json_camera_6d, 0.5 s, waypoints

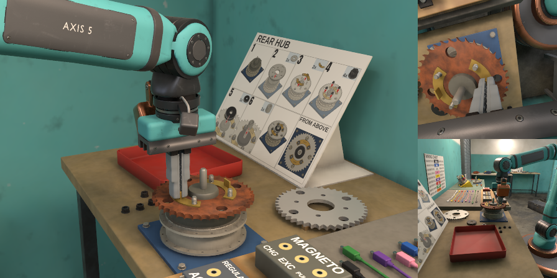R -48 79 817, 0 95 32, -88 15 -44, 2. Base. Camera 438, 0 -95 -32
{"arm": {"position": [-0.048, 0.079, 0.817], "rotation": [0.466, 0.287, -0.837, -0.885, 0.147, -0.442], "gripper": 0.002}, "base": [0.000, 0.000, 0.000]}

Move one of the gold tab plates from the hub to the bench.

{"arm": {"position": [-0.047, 0.060, 0.812], "rotation": [0.456, 0.286, -0.843, -0.890, 0.146, -0.432], "gripper": 0.000}, "base": [0.000, 0.000, 0.000]}
